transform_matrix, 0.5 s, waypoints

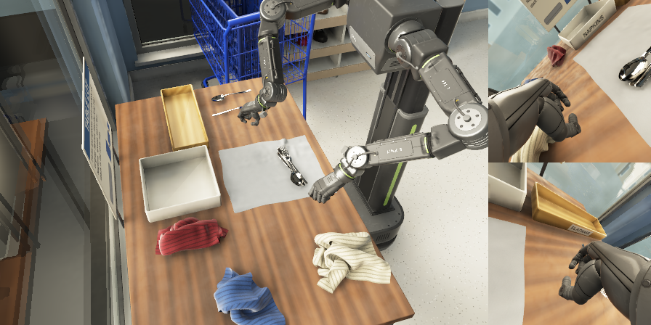R 519 -46 856, 1 0 -100, 76 -65 0, 8, tips 14 25 90, 15 54 91, 5 36 62, -8 34 56, -18 33 50. L 391 383 877, 0 0 -100, -100 -1 0, 8, tips 15 -25 90, 15 -54 92, 6 -37 62, -8 -34 55, -18 -32 50. Base. Camera 791 1087 1906, -14 -66 -74, -97 25 -3
right matrix: 0.655 0.756 0.006 0.519 0.756 -0.655 0.002 -0.046 0.005 0.003 -1.000 0.856; gripper: 0.008; thumb: 0.014 0.025 0.090; index: 0.015 0.054 0.091; middle: 0.005 0.036 0.062; ring: -0.008 0.034 0.056; little: -0.018 0.033 0.050
left matrix: 0.007 -1.000 0.002 0.391 -1.000 -0.007 -0.005 0.383 0.005 -0.002 -1.000 0.877; gripper: 0.008; thumb: 0.015 -0.025 0.090; index: 0.015 -0.054 0.092; middle: 0.006 -0.037 0.062; ring: -0.008 -0.034 0.055; little: -0.018 -0.032 0.050
base: 0.000 0.000 0.000

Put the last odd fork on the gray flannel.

right matrix: 0.976 0.218 0.002 0.527 0.218 -0.976 -0.003 -0.173 0.001 0.004 -1.000 0.851; index: 0.015 0.053 0.091; middle: 0.005 0.036 0.063; ring: -0.008 0.034 0.055
left matrix: 0.006 -1.000 0.002 0.391 -1.000 -0.006 -0.004 0.382 0.004 -0.002 -1.000 0.878; little: -0.018 -0.033 0.049
